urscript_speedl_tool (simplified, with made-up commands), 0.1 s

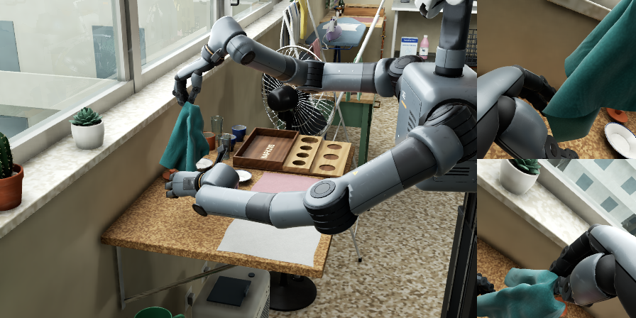R -131 472 1509, 0 100 -1, -96 0 27, 0, tips 12 53 120, 24 58 125, 6 63 123, -13 56 121. L -134 689 1454, 5 56 83, 100 0 -7, 56, tips 17 -12 124, 27 -85 124, 6 -84 125, -16 -84 121. Base. Camera 794, 0 39 92, 100 0 0

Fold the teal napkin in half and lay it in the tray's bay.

right: speedl(in_tool([0.000, 0.000, 0.000, 0.00, 0.00, 0.00]), a=5)
right: rq_move(255)
right: set_thumb([0.000, 0.000, 0.000])
right: set_index([0.000, 0.000, 0.000])
right: set_middle([0.000, 0.000, 0.000])
right: set_ring([0.000, 0.000, 0.000])
left: speedl(in_tool([-0.005, -0.002, 0.048, 0.00, 0.00, 0.00]), a=5)
left: rq_move(104)
left: set_thumb([0.000, 0.000, 0.000])
left: set_index([0.000, 0.000, 0.000])
left: set_middle([0.000, 0.000, 0.000])
left: set_ring([0.000, 0.000, 0.000])
set_base([0.000, 0.000, 0.00])
